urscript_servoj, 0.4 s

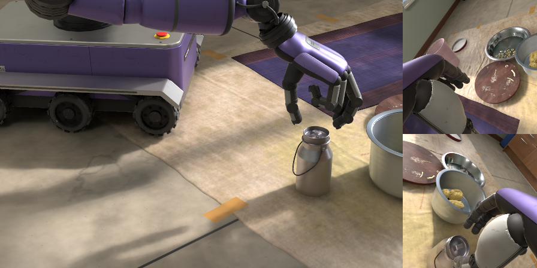R joints 21 40 -24 96 21 -49 30, 743 -487 219, 1 0 -100, 100 0 1, 75, tips 26 31 218, 42 132 219, 11 132 219, -17 71 114, -37 68 104. L joints 55 7 -58 98 5 -93 58, 774 -34 445, 0 0 -100, -100 0 0, 168, tips 26 18 216, 37 -182 218, 7 -183 219, -22 -184 213, -49 -181 180. Torso joints 155. Camera 676 -2007 1014, -13 86 -49, 99 14 -3
servoj([0.3612, 0.6942, -0.4127, 1.6726, 0.3578, -0.8615, 0.5152]) # right
rq_move(141) # right
set_thumb([0.026, 0.031, 0.218]) # right
set_index([0.042, 0.132, 0.219]) # right
set_middle([0.011, 0.132, 0.219]) # right
set_ring([-0.017, 0.071, 0.114]) # right
set_little([-0.037, 0.068, 0.104]) # right
servoj([0.9587, 0.1219, -1.0124, 1.7153, 0.0858, -1.6255, 1.0190]) # left
rq_move(0) # left
set_thumb([0.026, 0.018, 0.216]) # left
set_index([0.037, -0.182, 0.218]) # left
set_middle([0.007, -0.183, 0.219]) # left
set_ring([-0.022, -0.184, 0.213]) # left
set_little([-0.049, -0.181, 0.180]) # left
set_torso([0.155])

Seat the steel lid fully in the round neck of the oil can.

servoj([0.3255, 0.7641, -0.3700, 1.8281, 0.4020, -0.9685, 0.5446]) # right
rq_move(140) # right
set_middle([0.011, 0.133, 0.219]) # right
set_ring([-0.017, 0.070, 0.115]) # right
servoj([0.9582, 0.1223, -1.0126, 1.7158, 0.0852, -1.6246, 1.0196]) # left
